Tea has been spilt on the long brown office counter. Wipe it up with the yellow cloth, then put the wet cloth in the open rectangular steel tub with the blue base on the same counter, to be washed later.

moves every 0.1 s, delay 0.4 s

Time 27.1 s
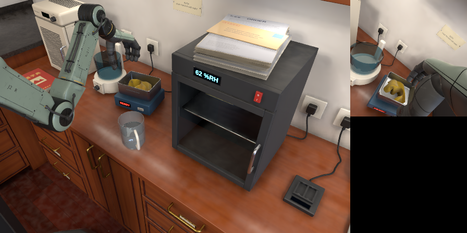C540 R448636496500600500556500583070t519512649i527601650m505601650r484601646e410630404

hold
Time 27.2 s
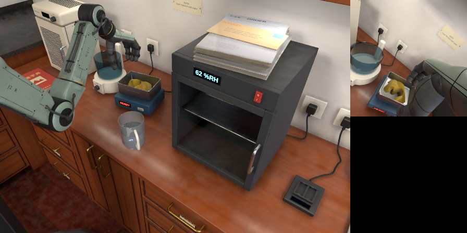C540 R448636496500600500556500583070t519512649i527601650m505601650r484601646e410630404

done
